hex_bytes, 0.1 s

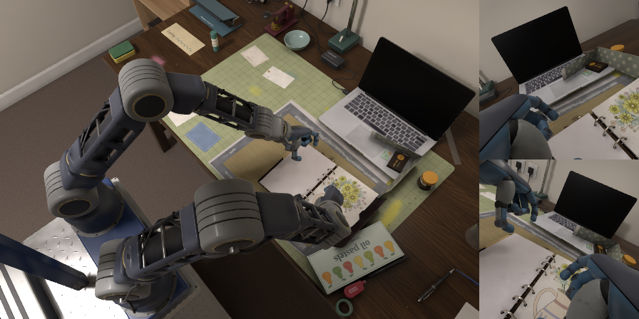R 153 925 398, -32 89 33, 73 0 69, 39, tips 13 4 96, 13 74 97, 5 37 63, -9 34 55. L 137 915 545, 31 89 -34, -73 0 -68, 38, tips 13 -4 96, 13 -74 97, 5 -37 63, -9 -34 55. Camera 1764, -6 86 50, 100 7 0

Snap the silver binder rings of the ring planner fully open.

8088318947F783F7F484F8008008008008008008008008008008008008437B28C680085D7F3859800800800800800800800800800800800800
